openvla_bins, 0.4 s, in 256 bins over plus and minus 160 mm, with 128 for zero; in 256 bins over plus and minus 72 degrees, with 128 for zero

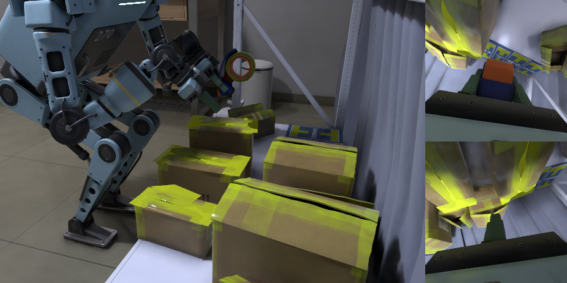R 11 -100 1043, 71 63 33, 13 -57 81, 0. L 46 -193 1260, 68 73 11, 15 -28 95, 58. Base. Camera 899, 0 -92 -40

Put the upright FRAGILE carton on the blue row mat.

128 155 140 128 128 128 2 128 156 140 128 128 128 111 128 128 128
